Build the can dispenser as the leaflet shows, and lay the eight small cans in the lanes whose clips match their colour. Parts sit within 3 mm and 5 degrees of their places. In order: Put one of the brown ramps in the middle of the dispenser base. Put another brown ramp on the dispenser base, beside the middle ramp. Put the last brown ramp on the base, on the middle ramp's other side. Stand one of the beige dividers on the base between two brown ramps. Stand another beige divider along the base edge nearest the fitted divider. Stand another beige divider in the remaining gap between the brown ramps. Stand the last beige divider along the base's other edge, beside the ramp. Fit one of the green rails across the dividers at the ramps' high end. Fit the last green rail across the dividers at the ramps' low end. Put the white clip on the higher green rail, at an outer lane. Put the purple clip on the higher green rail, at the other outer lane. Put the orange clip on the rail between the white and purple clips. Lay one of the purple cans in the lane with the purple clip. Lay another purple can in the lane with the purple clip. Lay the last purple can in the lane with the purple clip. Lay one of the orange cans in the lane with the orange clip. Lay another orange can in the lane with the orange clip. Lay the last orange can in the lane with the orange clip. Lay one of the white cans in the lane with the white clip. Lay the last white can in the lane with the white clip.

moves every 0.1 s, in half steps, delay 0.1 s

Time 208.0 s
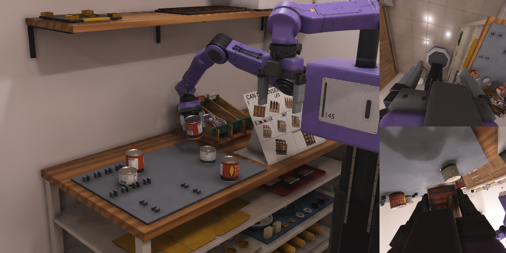C518 R507646693519564426598481509068e529561676 L559578533500600500429500571094e642524544

R562452609566518466500e482496437
R562468612568520469500
R565482612569522474500
R565490615570524478500
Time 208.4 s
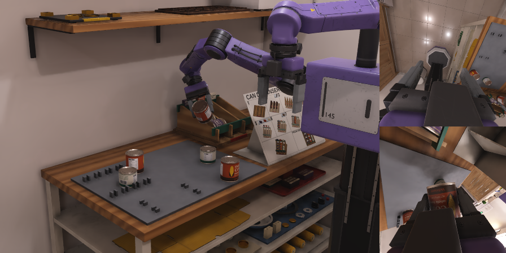C518 R517636711527583452592463488068e527557664 L559578533500600500429500571094e642524544

R564496618571526482500e477552467
R567500621572526487500
R568500626573526491500
R571498629573526494500
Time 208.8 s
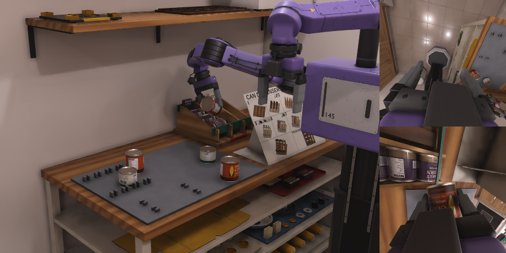C518 R527635731532593485584464459068e523565659 L559578533500600500429500571094e642524544

R572502630570526499500e491562510
R570510624562522503500e495562525
R559524605549518503500
R545538579537512503500
